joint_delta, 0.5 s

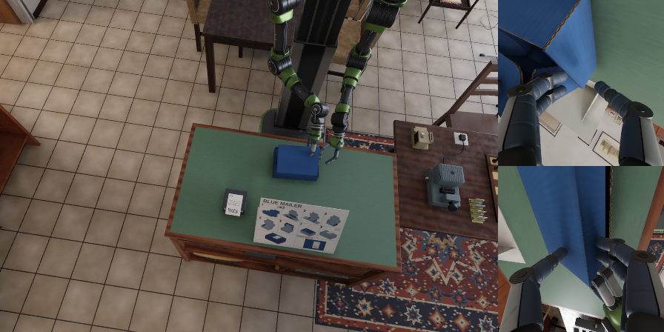R joints -42 2 93 -39 -55 -128, 497 49 150, 25 1 -97, -97 -3 -25, 40, tips 0 -28 146, 12 29 146, -12 30 147. L joints -9 -16 90 -33 -35 -43, 507 137 83, 72 -46 -52, 23 86 -46, 39, tips 0 28 145, 12 -28 147, -12 -28 146. Torso joints 789. Base. Camera 1424 -253 1797, -43 -1 -90, -13 99 5

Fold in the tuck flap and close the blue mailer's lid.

R505508461501518511486t500500500i500497501m500495500 L492504487476493518496t500500500i500508500m500500500 T499 B500500500
